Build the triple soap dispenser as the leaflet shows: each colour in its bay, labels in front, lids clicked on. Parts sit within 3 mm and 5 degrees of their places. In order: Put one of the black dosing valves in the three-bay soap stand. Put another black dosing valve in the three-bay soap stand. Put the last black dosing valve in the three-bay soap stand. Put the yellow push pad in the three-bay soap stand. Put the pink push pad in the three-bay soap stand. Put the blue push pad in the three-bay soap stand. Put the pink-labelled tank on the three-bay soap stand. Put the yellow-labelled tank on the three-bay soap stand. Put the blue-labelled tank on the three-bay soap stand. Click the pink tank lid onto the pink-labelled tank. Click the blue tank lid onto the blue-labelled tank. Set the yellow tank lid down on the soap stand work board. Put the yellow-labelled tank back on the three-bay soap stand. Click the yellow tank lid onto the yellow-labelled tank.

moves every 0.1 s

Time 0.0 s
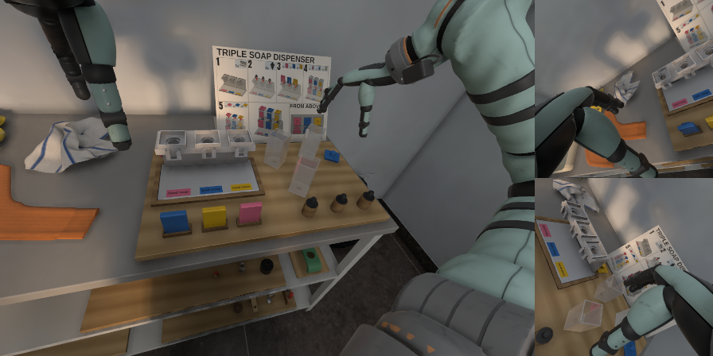C543 R539543346500600500437500578081t513490603i518589604m503590605e610541303 L464525297500600500563500422080t513510603i518411604m503410605e425483226 E460533

R500498498 L500499498
B501500495
B504498484
B509497469
B513495454
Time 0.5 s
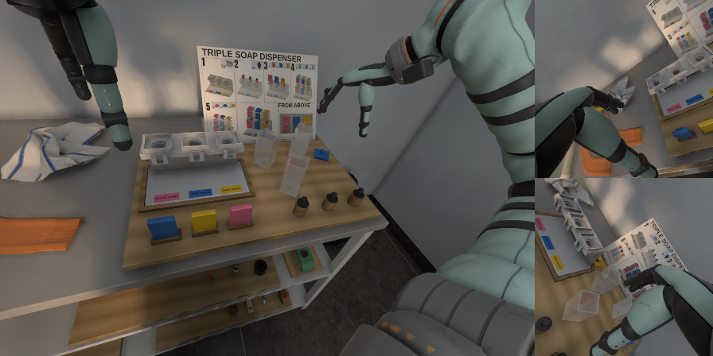C543 R539543346500600500437500578081t513490603i518589604m503590605e608541305 L464525297500600500563500422080t513510603i518411604m503410605e425484224 E460533

B516494443
B517493435
B518492431
B518492432
B517493437
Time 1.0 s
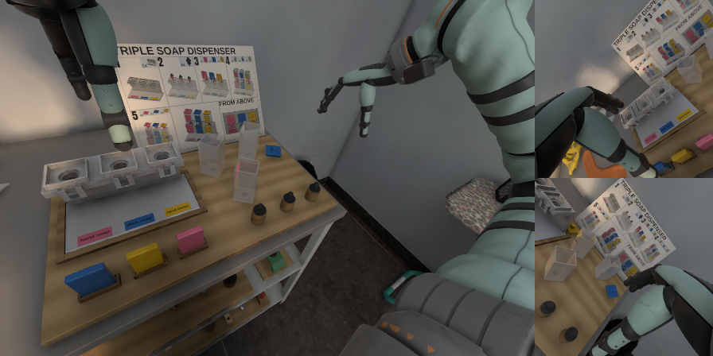C543 R540543346500600500437500578081t513490603i518589604m503590605e608541304 L464525297500600500563500422080t513510603i518411604m503410605e425483222 E460533

B515495445
B512496457
B508497472
B503498488
hold
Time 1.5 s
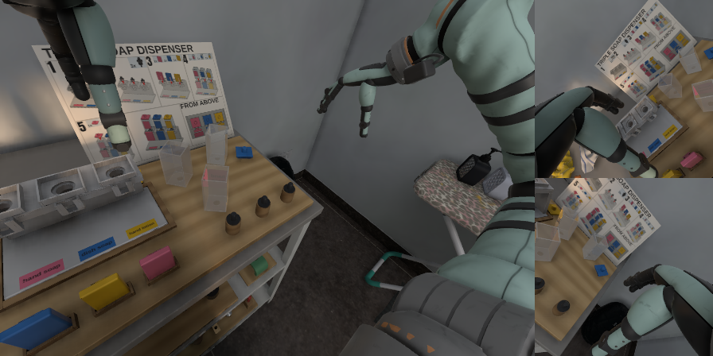C543 R539543345500600500437500578081t513490603i518589604m503590605e610540302 L464525296500600499563500422080t513510603i518411604m503410605e425483225 E460533

hold
hold
R499499500 L499499500
hold
hold
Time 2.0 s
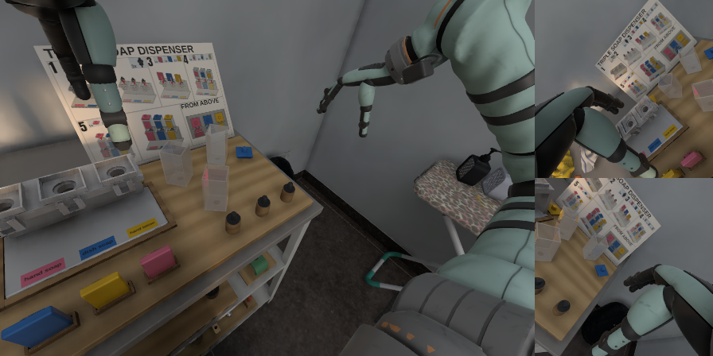C543 R539543346500600500437500578081t513490603i518589604m503590605e610540302 L464525297500600500563500422080t513510603i518411604m503410605e425483226 E460533

hold
hold
hold
hold
R500493498e500495500 L501493498e505492497
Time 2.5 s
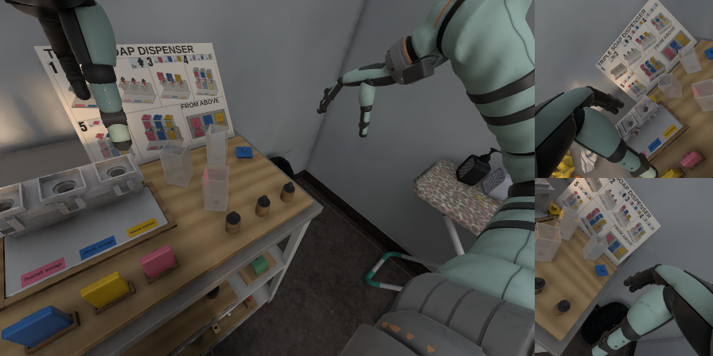C543 R539543346500600500437500578081t513490603i518589604m503590605e610541303 L464525297500600499563500422080t513510603i518411604m503410605e425484226 E460533

R501484497e502486498 L502484497e510480491
R502476496501500501500e503477496 L502476495501500501500e512472489
R502472496e502473497 L501473495e511472490
R500472497e500472499 L500473497e510475493
R499477499e500475499 L499477500e507478496
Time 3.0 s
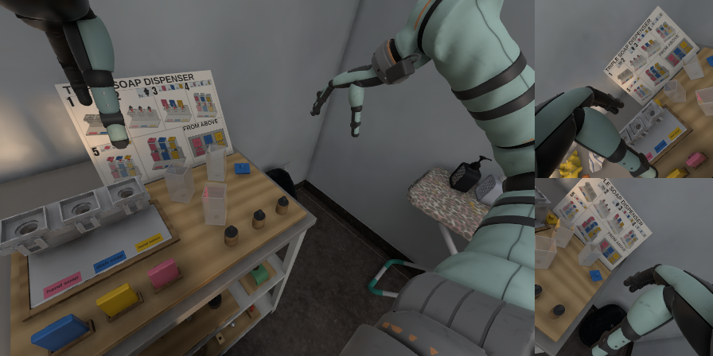C540 R535543351499600501437499577081t513490603i518589604m503590605e605542308 L460524301499600500564501423080t513510603i518411604m503410605e426483225 E460533

R498480501e501476498 L498481501e505479497
R498481501e501476498 L498482501e505479497
R499485499500500499500e502479498 L498486500500500499500e504481498
R499493498e501488499 L498493499e502488501
R499498499 L499498499500500500500
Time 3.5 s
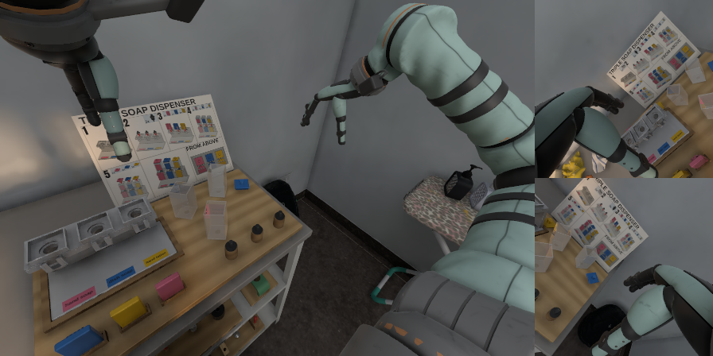C538 R530547356500600500436500577081t513490603i518589604m503590605e602541312 L455529307500600500564500423080t513510603i518411604m503410605e425483228 E460533

hold
hold
hold
hold
E510509
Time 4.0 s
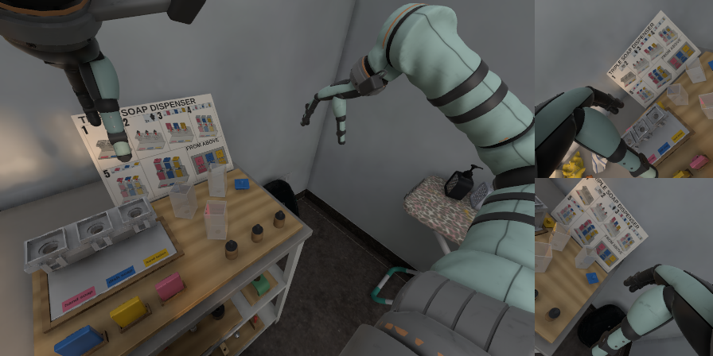C539 R530547356500600500436500577081t513490603i518589604m503590605e603541311 L456529307500600500564500423080t513510603i518411604m503410605e425483228 E460534

L500498497 E527524
E539534
E534530
hold
hold
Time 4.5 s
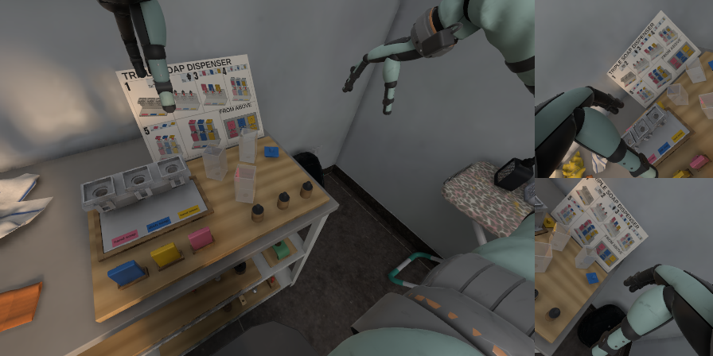C547 R549544352500600500448500586081t513490603i518589604m503590605e613538297 L467527314500600500552500414080t513510603i518411604m503410605e425480240 E469541

hold
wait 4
Rm500498500
Ri498500500m500483498
Ri496500500m500460486
Ri495500500m501452466
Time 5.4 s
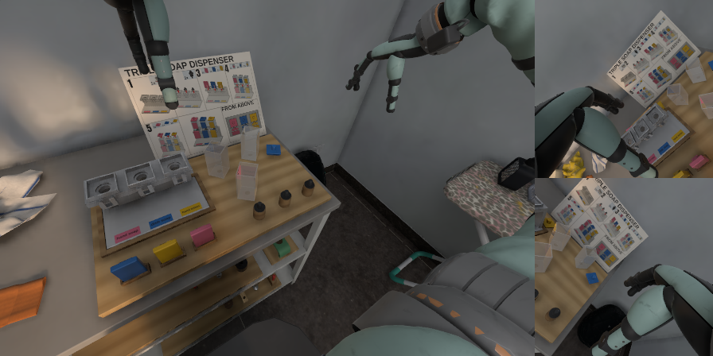C547 R549544351500600500449500586078t513490603i516589604m503572603e614538296 L467526314500600500551500414080t513510603i518411604m503410605e425480241 E469541

Rm502465461
Rm502484470
Rm501496486
hold
Rt500501500i500499500
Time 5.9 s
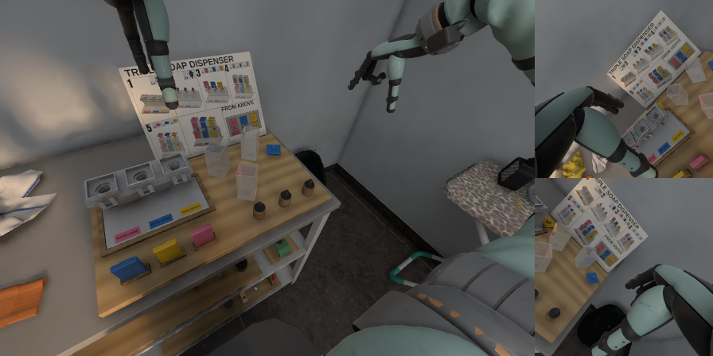C547 R549544351500600500449500586060t513490603i513587604m505536563e614538296 L467526314500600500551500414080t513510603i518411604m503410605e425480241 E469541

R498504498500499500500t500506501i500493501
R497511499500497500500t500512501i500488501
R495520500500495500500t500515501i500490500
R492529500500493500500t500513500
R490538501500492500500t500512500i500494499
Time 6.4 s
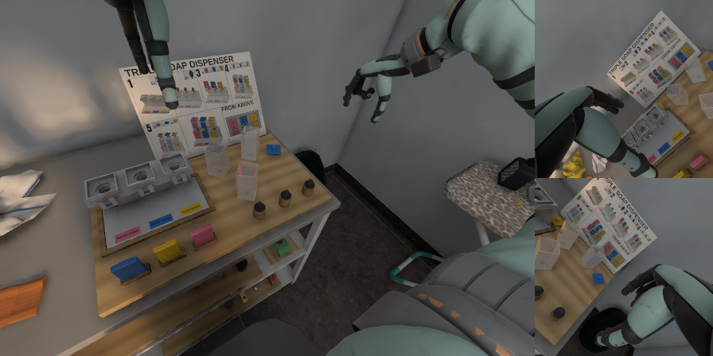C547 R547554352500600500443500582038t513504605i513573606m505536563e615542295 L468526314500600500551500414080t513510603i518411604m503410605e425480241 E469541

R489544501500490501500t500513500i500491500
R488547501500489501500t500512500i500490500
R488547501500490500500t500510500i500489500
R488547501500490500500t500503499i500495499
R488547501501489501500t500498500
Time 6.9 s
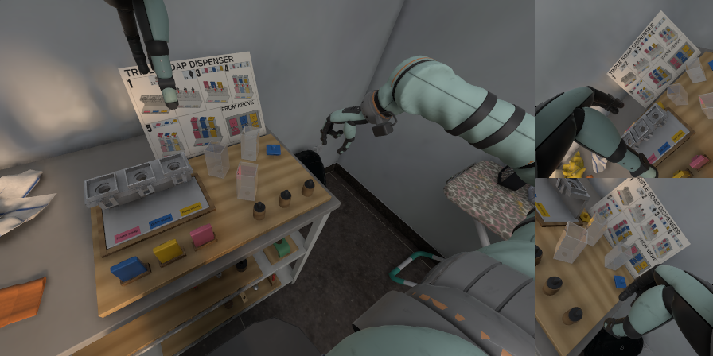C547 R541577353500600499430501571018t513518605i513562606m505536563e615550295 L467526314500600500551500414080t513510603i518411604m503410605e425480241 E469541

R488545501501490501500t500502500i500497500e497521504
R489542501500491501500t500508499i501490499m500500499e495521506
R491534501500492500500t500499500i500501500e495519506
R493524500501494500500t500502500i500498500m500501500e496516504
R496513499t499498501i499503501m500500501e498509502
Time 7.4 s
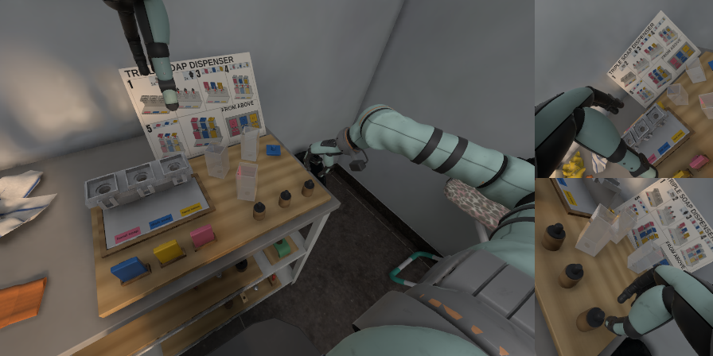C547 R535602355500600500418500557014t513520604i513558605m505536562e613560298 L467527314500600500551500414080t513510603i518411604m503410605e425480241 E469541

R499503499500499500500e499503501
hold
hold
hold
hold
hold
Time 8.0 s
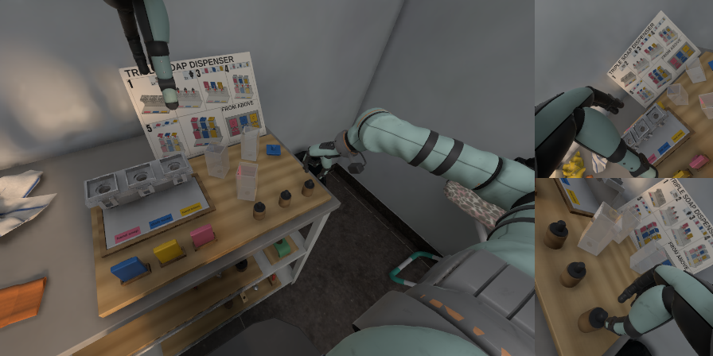C547 R535603355500600499417500556015t512520605i513558606m505536563e613561298 L467526314500600500551500414080t513510603i518411604m503410605e425480241 E469541

R500496498
hold
hold
hold
R499507499
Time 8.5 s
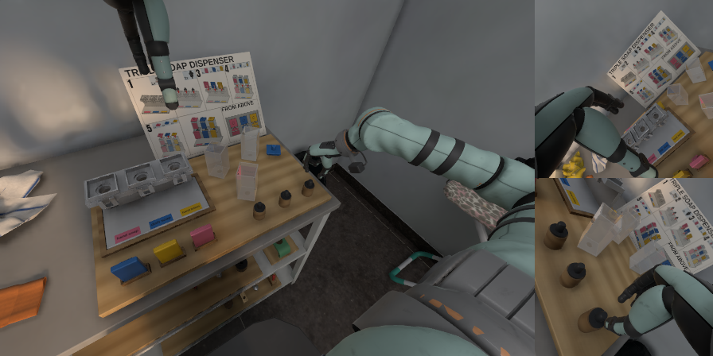C547 R535602355500600500417500556015t512520605i513558606m505536563e613560298 L467526314500600500551500414080t513510603i518411604m503410605e425480241 E469541

R499515500501500500500
R500518501
R500517500t500505500i500495500
R500513499t500507500i500493500
R500507498i501492500
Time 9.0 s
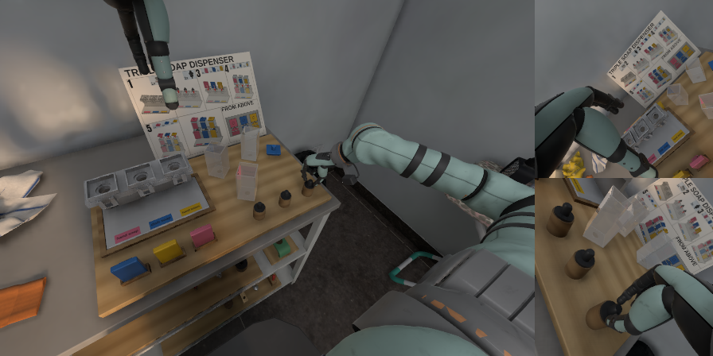C547 R535612355500600500417500556008t512525605i513554606m505536563e612566297 L467526314500600500551500414080t513510603i518411604m503410605e425480240 E469541

R500502498t501506499i501492499
Rt500506500i501492500
Rt501501500
Rt501503499i501496499
R500499499t501508497i501492496m500500498
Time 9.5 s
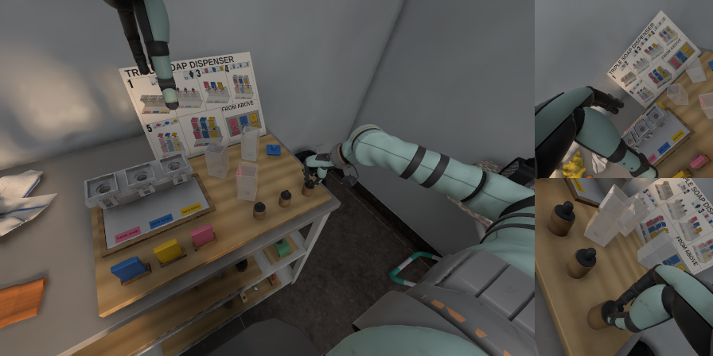C547 R535612355500600500417500556004t513526605i513549607m505536563e612567297 L468526314500600500551500414080t513510603i518411604m503410605e425480241 E469541

R500493499t501512496i502490495m500500497
R500486498
R499476498m500500497
R495467498t501510497m500500497
R481464498500498500500
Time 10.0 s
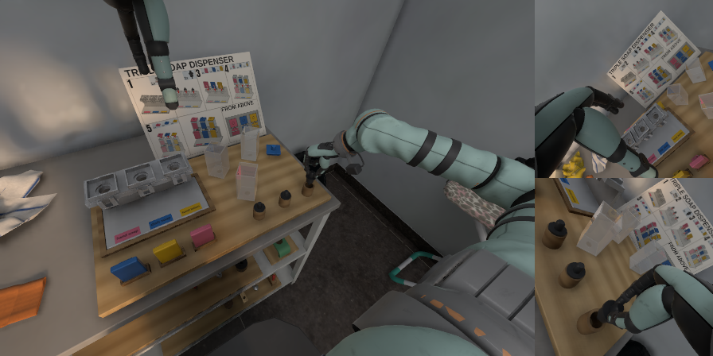C547 R533601355500600500417500556003t513528604i514549606m505536558e612560299 L467526314500600500551500414080t513510603i518411604m503410605e425480241 E469541

R466466497500496500500e485479526
R457471496500495500500m500500497e477487532
R452475496500495501500e471498535
R450476496500494501500e466508536
R450477495500494501500m500500498e460513536
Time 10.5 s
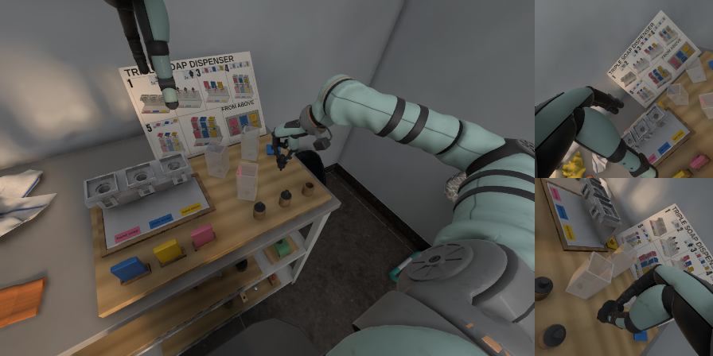C547 R509587354500600500412500548003t513528604i514549606m506536555e600555316 L468526314500600500551500414080t513510603i518411604m503410605e426480240 E469541

R449479495500494501500
R448482495500494501500
R446485494501494501500m500501499
R446489494501494500500
R446491495500494500500
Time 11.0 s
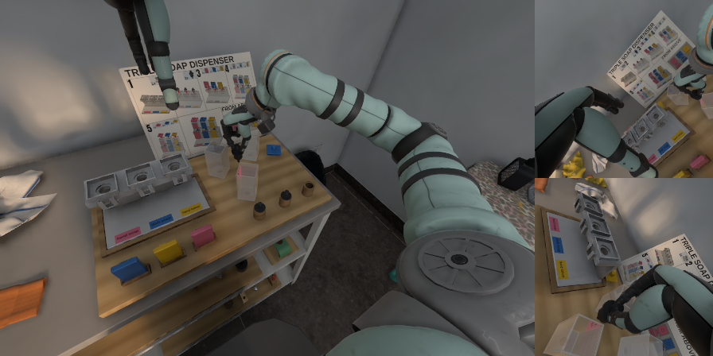C547 R481580352501600500408501538003t513528604i514549606m506537553e574559332 L468526314500600500551500414080t513510603i518411604m503410605e426480240 E469541

R445492495500494501500
R445492494501494501500e445506511
R447493494501494501500
R449498495501495501500
R454502495501495501500
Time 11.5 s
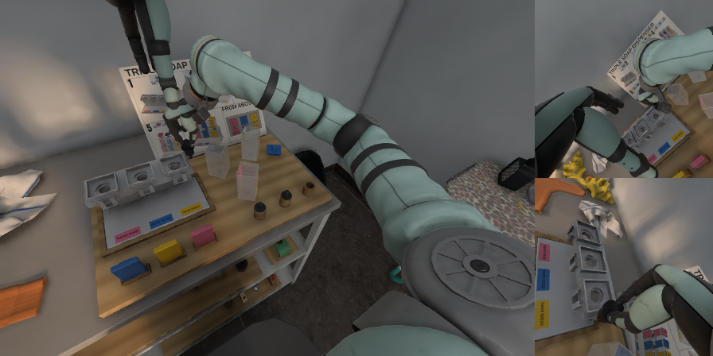C547 R455578350501600500404501529003t513528604i514549606m506538553e545560338 L468526313500600500551500414080t513510603i518411604m503410605e426480240 E469541

R465504495501496501500
R476505496500498501500
R488503498500499501500
R497500499
hold
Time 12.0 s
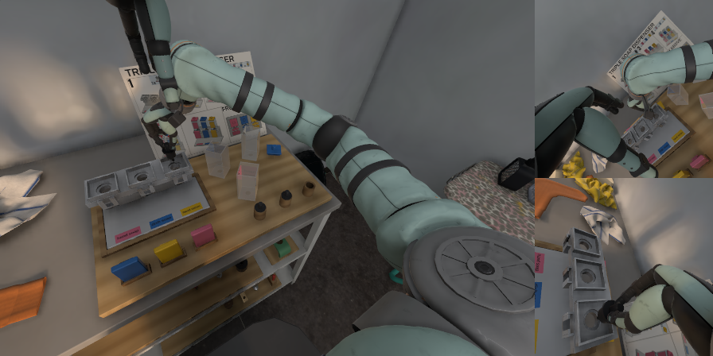C547 R444580349500600500403500525003t513528604i514549606m506538553e535561337 L468526313500600500551500414080t513510603i518411604m503410605e426480240 E469541

R500499498
R500500499
R500507500499500501500
R500515500498500502500
R500519499
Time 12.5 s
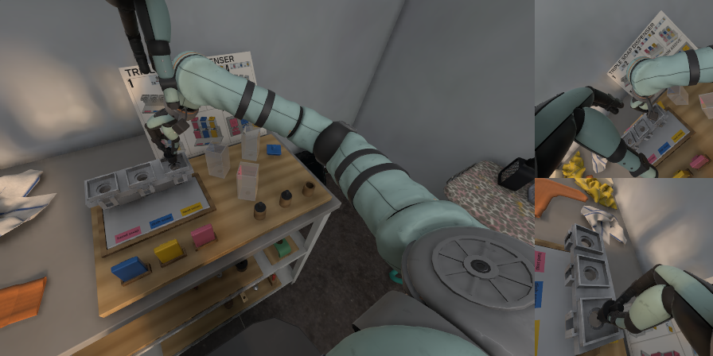C547 R444584350499600498403499525003t513528604i514549606m506538553e536564337 L468526313500600500551500414080t513510603i518411604m503410605e426480240 E469541

R500519499500500501500
R500516498
R500512498
R500510499
R499507499
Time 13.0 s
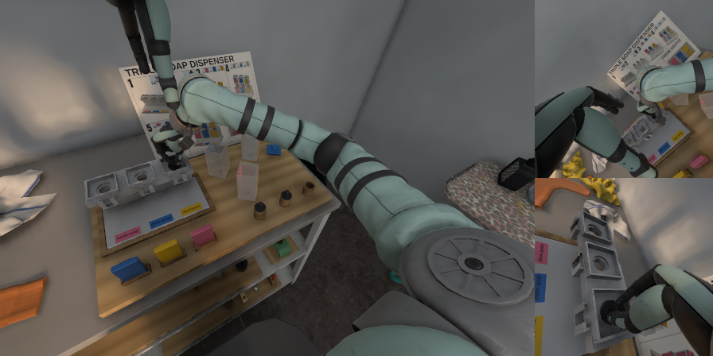C547 R444593350498600498403499525003t513528604i514549606m506538553e537570335 L468526313500600500551500414080t513510603i518411604m503410605e426480240 E469541

hold
hold
hold
R500500499t501505499i501495499 L490499496
Rt501500500i500499500 L479500493
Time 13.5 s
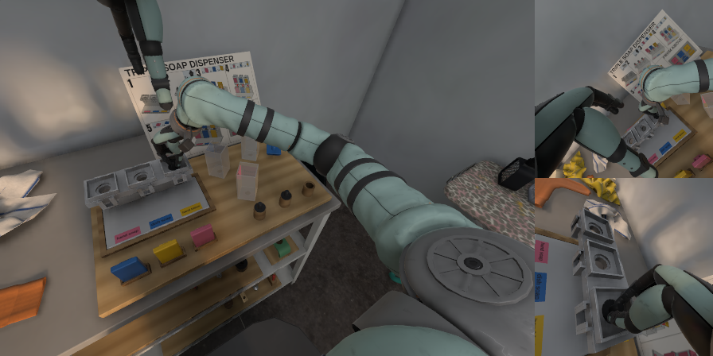C547 R443594350498600498403498525003t513527604i514549606m506538553e536570335 L465526313500600500551500414080t513510603i518411604m503410605e425480240 E469541

Rt500499500i500501500 L467500490
R499498498t500498500i500501500 L459500488
R500495498t500498500i500502500 L454501487
R500491498t500497500i500503500 L451502486
R500486499t500494500i499507500m500500502 L450501486
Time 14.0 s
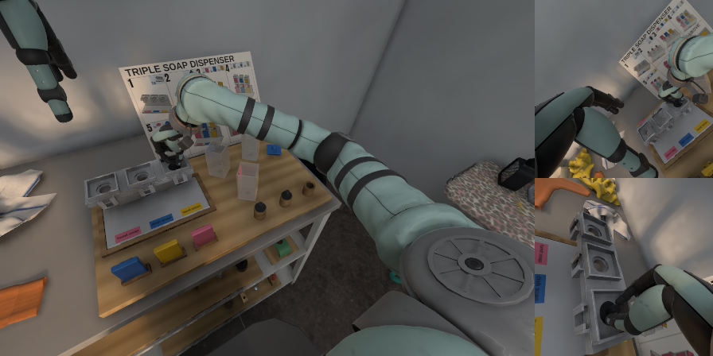C547 R444592350498600498403498525008t513524605i514552606m506538553e537569335 L441528307500600500551500414080t513510603i518411604m503410605e407484230 E469541

R502483499t500496500m500499506 L450501486
R511487498500498500500m500498506 L450501486
R521493497500497500500 L450501486
R533497496500496500500i500501499m500499503e528505500 L451501487
R543499496500494499500m500500502 L451501487
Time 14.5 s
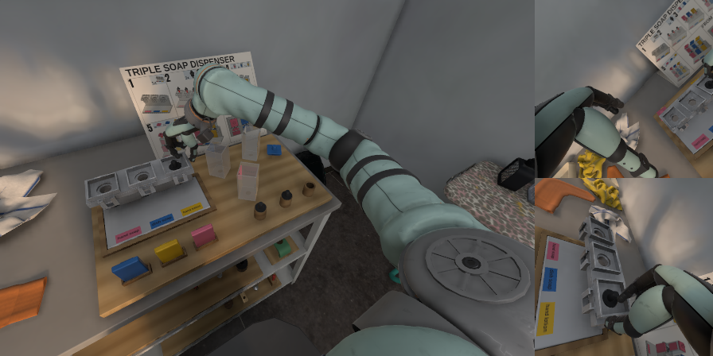C547 R455588349498600498402498520013t513521605i513558605m506535560e545568336 L413529300501600500551500414080t513510603i518411604m503410605e391494216 E469541

R549502496500493499500 L451501486
R552504496500493499500m500501501 L452501486
R554506495500492499500m500501502 L454501487
R554506495500492499500 L458501489
R553506496500493499500e547501482 L467500491
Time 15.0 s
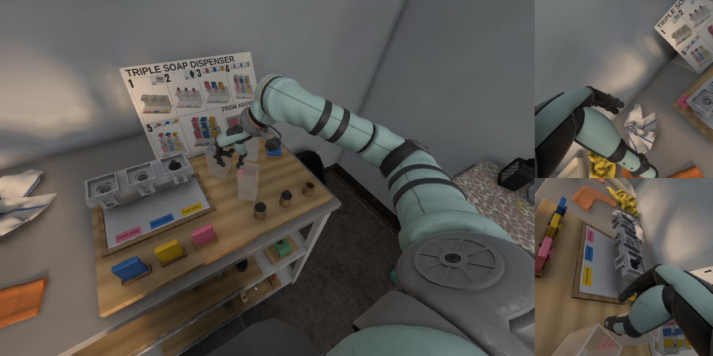C547 R483591347498600500400498507014t513520605i513559605m506536562e572569332 L388531294500600500551500414080t513510603i518411604m503410605e382504204 E469541

R553507496500493499500e545500479 L478500493
R554509495500492499500e544497476 L489499496
R552512495500493499500
R547517496500494499500
R541520497500494499500
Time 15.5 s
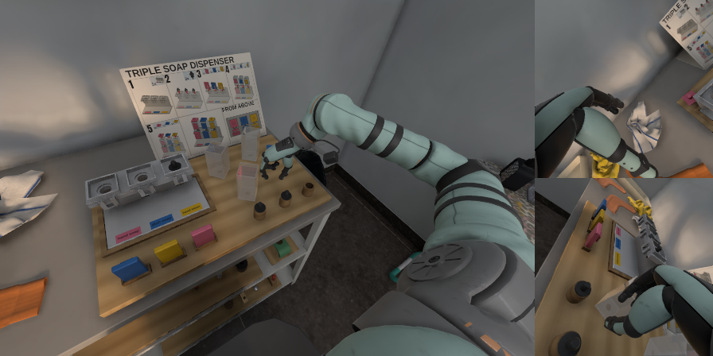C547 R509599345499600501400499494015t513520605i513559605m506536563e595568318 L383531293500600500551500414080t513510603i518411604m503410605e380506202 E469541

R531517497499495499500
R521512498499497499500
R511506498
hold
hold
hold
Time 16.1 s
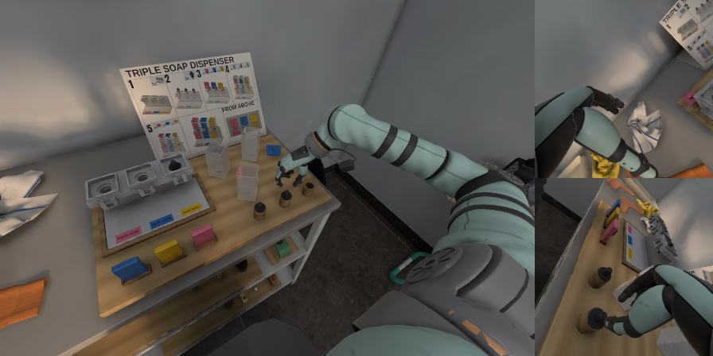C547 R517603344500600500400500490015t513520605i513559605m506536563e602568311 L383531293500600500551500414080t513510603i518411604m503410605e380505202 E469541

hold
hold
L501497498
L501497497
hold
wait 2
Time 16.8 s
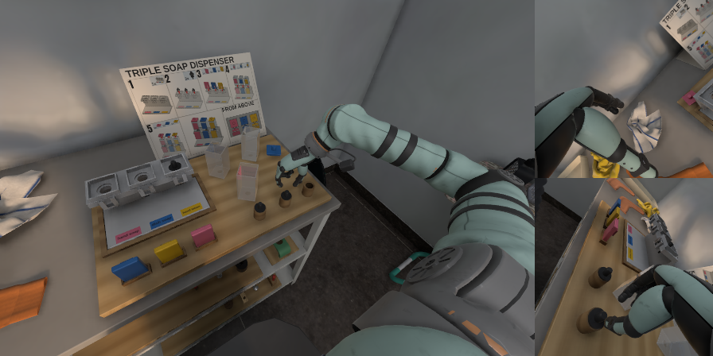C547 R517603344500600500400500490015t513520605i513559605m506536563e602568312 L384531293500600500551500414080t513510603i518411604m503410605e380505202 E469541

R501507500
R501515500
R500517499
R500516499t500504500i500498500
R500512499t500506500i500496500
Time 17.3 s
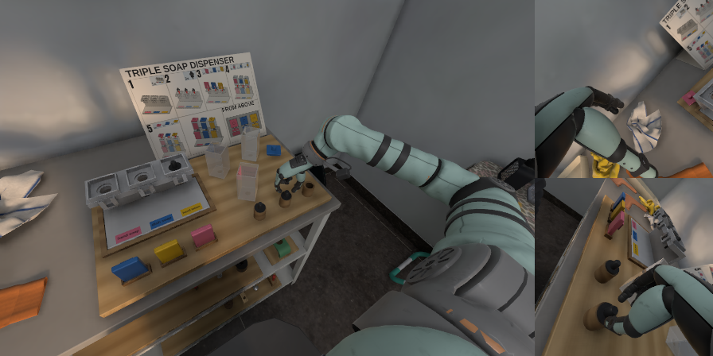C547 R517611345500600500400500490014t513521605i513558605m506536563e601573310 L384531293500600500551500414080t513510603i518411604m503410605e380505201 E469541

R501506499501500500500
R501502499t500505500i500496500
Rt500505500i500496500
Rt500505500i500496500
Rt500503500i500501500
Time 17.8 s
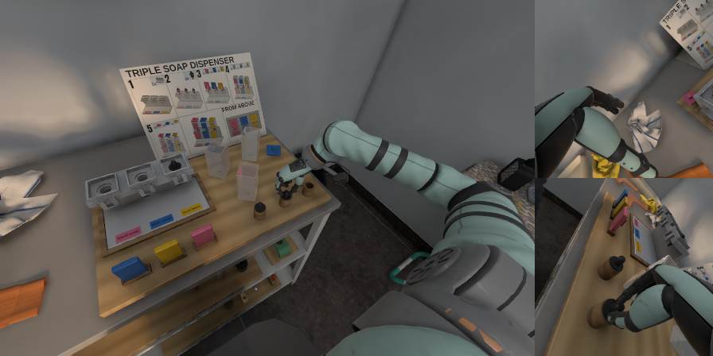C547 R517613345500600500400500490005t513527605i513554605m506536563e601574310 L384531293500600500551500414080t513510603i518411604m503410605e380505202 E469541

R500498499t500504498i500497499m500500499
R500493499t501508497i501493498m500500497e498501502
R499486498i501493498
R499476498t500505498i500496499m500500497
R497466499t500504499i500498500m500500497
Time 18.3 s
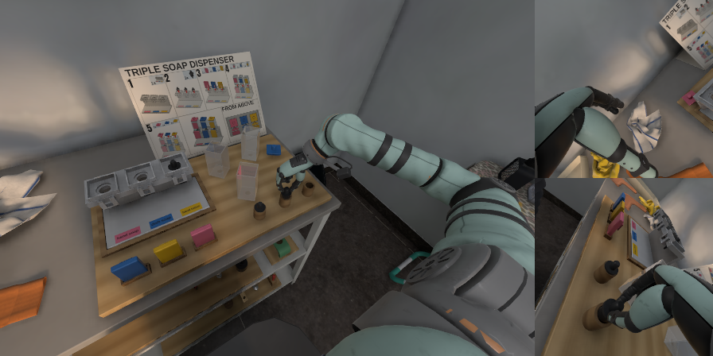C547 R517607344500600501400500490002t513529604i513552605m506537560e601571310 L384530292500600500551500414080t513510603i518411604m503410605e380505201 E469541

R485460498500502500500
R473458497500503500500i500497499m500500498
R464460497500504500500i501496498
R459465497499505500500t501505499i501495499
R454473496500505500500t501506498i501495498m500500498
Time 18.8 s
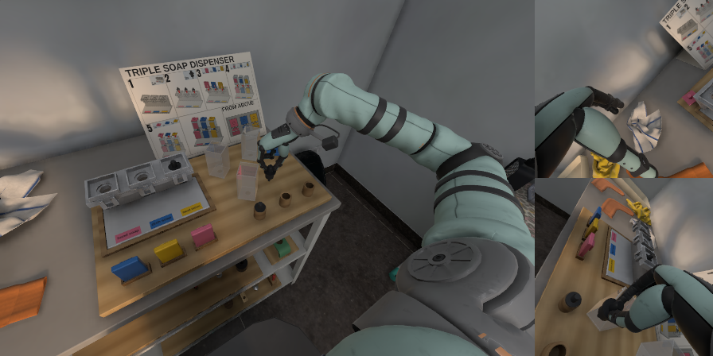C547 R502587344501600500400501496003t513529604i513552605m506537557e591561323 L384530292500600500551500414080t513510603i518411604m503410605e380505202 E469541

R450480496500505501500t501507498i501494499e453502528
R447486496500506501500t501508498i501493498m500500498e450506525
R446490495500506501500i501492498m500500498e448504521
R446492495501506501500e447502517
R446493495501506501500t500508497i501491497m500501498
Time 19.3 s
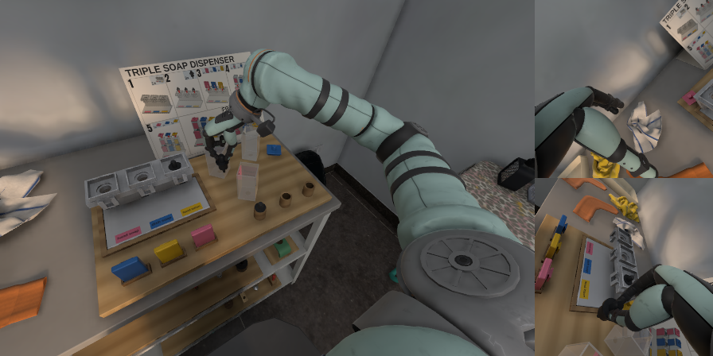C547 R474580342501600500400501507002t513530604i513552605m506537554e565561336 L384530292500600500551500414080t513510603i518411604m503410605e381505201 E469541

R446493495501506501500
R446493495500506501500
R446495496500506501500
R446497496501506501500
R450502496501506501500
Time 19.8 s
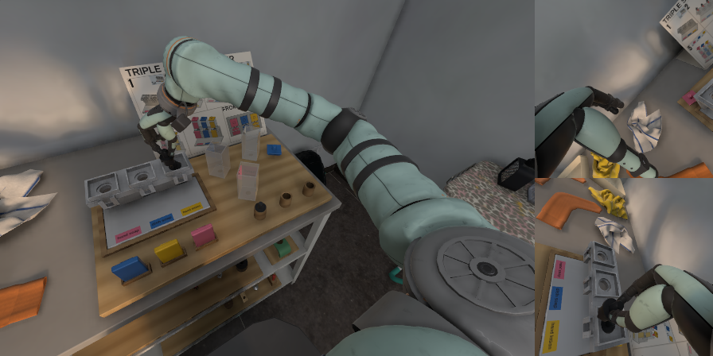C547 R447577340502600499401502517002t512530604i513551605m506538553e535557338 L384530292500600500551500414080t513510603i518411604m503410605e381505201 E469541

R455506496501505501500
R466507497501504502500
R477506497501503502500
R489504498
hold
